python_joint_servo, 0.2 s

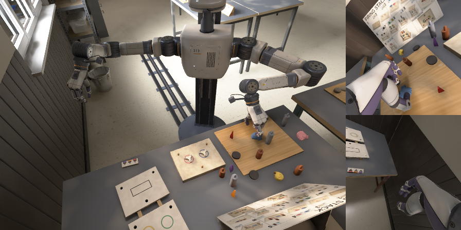R joints 90 79 -63 89 -104 83 -160, 540 -531 278, 0 0 -100, 98 -21 0, 18, tips 15 30 124, 24 63 125, 7 64 125, -10 41 66, -22 39 60. L joints 78 63 -83 132 48 -99 100, 466 275 89, -2 -1 -100, -82 -57 2, 35, tips 15 -12 111, 15 -81 112, 6 -44 74, -10 -40 66, -21 -39 59. Torso joints 596. Base. Camera 1166 91 878, -67 -21 -71, -21 97 -8
right.servo_j([1.573, 1.379, -1.093, 1.562, -1.809, 1.448, -2.795])
right.gripper.move(0.018)
right.move_thumb(0.015, 0.030, 0.124)
right.move_index(0.024, 0.063, 0.125)
right.move_middle(0.007, 0.064, 0.125)
right.move_ring(-0.010, 0.041, 0.066)
right.move_little(-0.022, 0.039, 0.060)
left.servo_j([1.361, 1.101, -1.446, 2.301, 0.841, -1.723, 1.747])
left.gripper.move(0.035)
left.move_thumb(0.015, -0.012, 0.111)
left.move_index(0.015, -0.081, 0.112)
left.move_middle(0.006, -0.044, 0.074)
left.move_ring(-0.010, -0.040, 0.066)
left.move_little(-0.021, -0.039, 0.059)
torso.move(0.596)
base.move(0.000, 0.000, 0.000)

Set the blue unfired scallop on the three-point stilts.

right.servo_j([1.573, 1.377, -1.093, 1.560, -1.810, 1.448, -2.796])
right.move_index(0.024, 0.064, 0.125)
right.move_little(-0.021, 0.039, 0.060)
left.servo_j([1.295, 1.252, -1.465, 2.359, 0.781, -1.621, 1.719])
left.move_thumb(0.015, -0.012, 0.110)
left.move_ring(-0.010, -0.041, 0.066)
